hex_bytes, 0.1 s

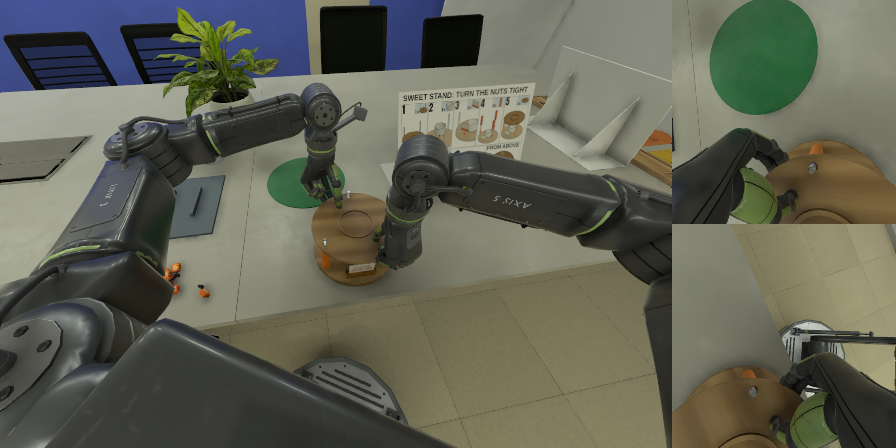R 97 397 270, -38 81 45, 48 59 -65, 18, tips 14 32 124, 23 67 124, 6 63 124, -10 43 56, -22 42 51. L -1 397 393, 35 78 -51, 50 -62 -60, 16, tips 15 -33 123, 23 -66 125, 6 -63 124, -10 -43 56, -22 -42 51. Base. Head 20 50. Camera 509, 0 77 64, 100 0 0

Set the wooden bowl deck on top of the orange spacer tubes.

8067FD8067EB7F17FFF677DA7B881480D83581B8048368218008008008008008008007F77FC81A806806FD180882880E8097D380A7FC7D9810800800800800800800800800800800800
